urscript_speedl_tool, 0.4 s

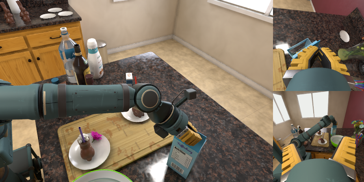R -647 214 74, 79 7 62, 62 -10 -78, 87. L 171 429 297, 75 64 -14, 5 -26 -96, 0. Camera 689, 1 66 75, 100 -2 0

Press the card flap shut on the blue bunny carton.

speedl(in_tool([0.000, 0.000, 0.000, 0.00, 0.00, 0.00]), a=5) # right
rq_move(1) # right
speedl(in_tool([0.008, -0.082, 0.077, 0.00, 0.00, 0.00]), a=5) # left
rq_move(254) # left
